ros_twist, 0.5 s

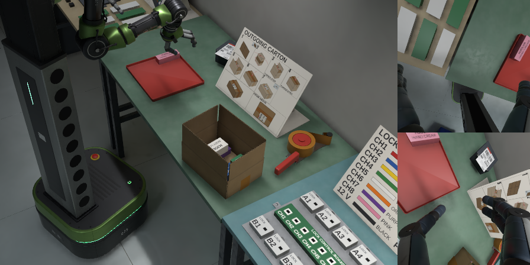R 399 -290 251, 53 -7 -85, 69 -55 48, 68, tips 0 -43 146, 12 42 147, -12 42 147. L 442 243 197, 21 -13 -97, 1 -99 14, 126, tips 0 103 127, 12 -102 129, -12 -103 129. Base. Camera -947 -1543 1513, 55 47 -69, 66 -75 1

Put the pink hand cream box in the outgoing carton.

right_twist: {linear: {x: 0.142, y: 0.232, z: -0.012}, angular: {x: 0.58, y: 0.74, z: -0.78}}
right_gripper: {position: 0.068}
right_thumb: {thumb_x: 0.000, thumb_y: 0.000, thumb_z: 0.000}
right_index: {index_x: 0.000, index_y: 0.000, index_z: 0.000}
right_middle: {middle_x: 0.000, middle_y: 0.000, middle_z: 0.000}
left_twist: {linear: {x: 0.001, y: 0.000, z: 0.000}, angular: {x: 0.00, y: 0.00, z: 0.00}}
left_gripper: {position: 0.126}
left_thumb: {thumb_x: 0.000, thumb_y: 0.000, thumb_z: 0.000}
left_index: {index_x: 0.000, index_y: 0.000, index_z: 0.000}
left_middle: {middle_x: 0.000, middle_y: 0.000, middle_z: 0.000}
cmd_vel: {linear: {x: 0.000, y: 0.000}, angular: {z: 0.000}}
